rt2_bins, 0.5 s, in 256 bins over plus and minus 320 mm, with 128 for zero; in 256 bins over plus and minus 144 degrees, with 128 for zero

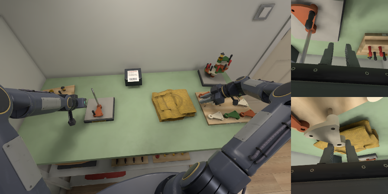R 473 -489 82, 38 52 -76, -81 59 0, 25. L 604 195 106, 58 -8 -81, 13 99 0, 26. Base. Head -15 49. Camera 48 -23 728, 63 -17 -76, -27 -96 0

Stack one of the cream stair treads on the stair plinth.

0 140 179 140 117 136 118 215 163 159 127 128 128 122 195 128 128 128 128 128
